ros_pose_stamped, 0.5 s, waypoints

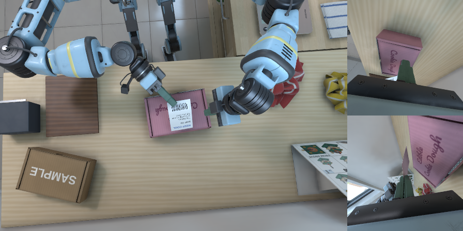R 569 2 161, 76 54 -36, -45 2 -89, 0. L 623 112 140, -2 -38 -93, 100 -5 0, 0. Base. Camera 694 -34 860, -12 4 -99, 21 98 2
right_pose: {position: {x: 0.5689, y: 0.0017, z: 0.1614}, orientation: {x: -0.674, y: 0.476, z: -0.185, w: 0.533}}
right_gripper: {position: 0.0002}
left_pose: {position: {x: 0.6233, y: 0.1122, z: 0.1404}, orientation: {x: 0.710, y: 0.677, z: -0.139, w: 0.134}}
left_gripper: {position: 0.0000}
base: {forward: 0.0000, left: 0.0000, turn_left: 0.000}

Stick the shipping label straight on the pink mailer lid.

right_pose: {position: {x: 0.5689, y: 0.0010, z: 0.1574}, orientation: {x: -0.676, y: 0.477, z: -0.183, w: 0.531}}
right_gripper: {position: 0.0000}
left_pose: {position: {x: 0.6234, y: 0.1131, z: 0.1353}, orientation: {x: 0.710, y: 0.678, z: -0.140, w: 0.130}}
base: {forward: 0.0000, left: -0.0001, turn_left: 0.000}
